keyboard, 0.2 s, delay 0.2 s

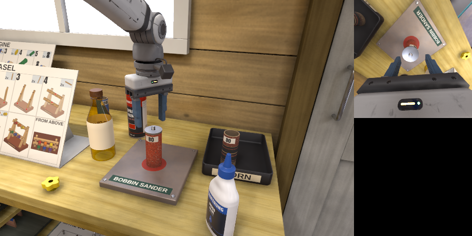R -64 256 559, 0 100 -1, -80 0 -60, 62. Camera 418, 1 41 91, 100 -2 0

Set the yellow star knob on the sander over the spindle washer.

> a44 s16 q3
